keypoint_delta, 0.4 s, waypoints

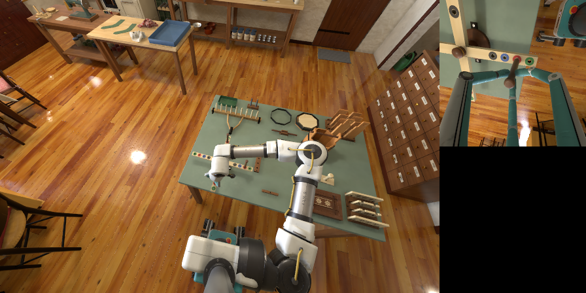R -36 938 337, -12 98 17, -63 6 -77, 9, tips 0 -13 198, 10 5 198, -7 4 199. Base. Camera 1909, 0 86 52, 100 0 0

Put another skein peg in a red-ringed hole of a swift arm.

R500512500498500496503500503t500516494i481486491m518488491 B500500500
